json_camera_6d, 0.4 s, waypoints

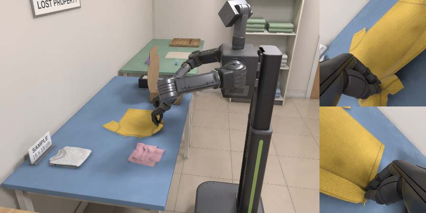R -11 15 1838, 7 91 41, -94 -7 32, 0, tips 13 34 105, 18 43 106, 3 41 105, -11 38 102, -24 40 92. L -10 96 1618, 7 91 41, 98 1 -20, 0, tips 12 -33 105, 18 -42 105, 4 -41 105, -10 -38 102, -23 -40 92. Base. Camera 821, -1 -91 -42
{"right": {"position": [-0.011, 0.015, 1.838], "rotation": [-0.320, 0.410, -0.854, -0.945, -0.070, 0.320], "gripper": 0.000, "thumb": [0.013, 0.034, 0.105], "index": [0.018, 0.043, 0.106], "middle": [0.003, 0.041, 0.105], "ring": [-0.011, 0.038, 0.102], "little": [-0.024, 0.040, 0.092]}, "left": {"position": [-0.010, 0.096, 1.618], "rotation": [0.183, -0.416, 0.891, 0.980, 0.012, -0.196], "gripper": 0.000, "thumb": [0.012, -0.033, 0.105], "index": [0.018, -0.042, 0.105], "middle": [0.004, -0.041, 0.105], "ring": [-0.010, -0.038, 0.102], "little": [-0.023, -0.040, 0.092]}, "base": [0.000, 0.000, 0.000]}

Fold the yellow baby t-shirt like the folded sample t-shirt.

{"right": {"position": [-0.011, 0.014, 1.837], "rotation": [-0.326, 0.410, -0.852, -0.942, -0.068, 0.328], "gripper": 0.000, "thumb": [0.019, 0.072, 0.082], "index": [0.015, 0.022, 0.094], "middle": [0.004, 0.032, 0.100], "ring": [-0.011, 0.039, 0.102], "little": [-0.023, 0.040, 0.092]}, "left": {"position": [-0.011, 0.093, 1.617], "rotation": [0.185, -0.417, 0.890, 0.980, 0.007, -0.201], "gripper": 0.000, "thumb": [0.018, -0.070, 0.083], "index": [0.015, -0.021, 0.094], "middle": [0.004, -0.030, 0.099], "ring": [-0.010, -0.039, 0.102], "little": [-0.023, -0.040, 0.092]}, "base": [0.000, 0.000, 0.000]}
